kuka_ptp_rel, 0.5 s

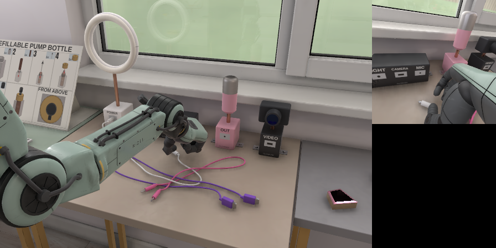R joints -47 10 82 10 -48 26, 443 490 26, -20 41 -89, 90 44 0, 10, tips 22 36 129, 24 77 130, 8 52 89, -14 48 80. Torso joints 707. Base. Camera 313 -322 514, 17 88 -44, 98 -19 -1

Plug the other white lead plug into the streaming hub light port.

PTP_REL {A1 -1.36, A2 0.78, A3 -4.90, A4 -0.64, A5 4.30, A6 0.93}
GRIP(9.7)
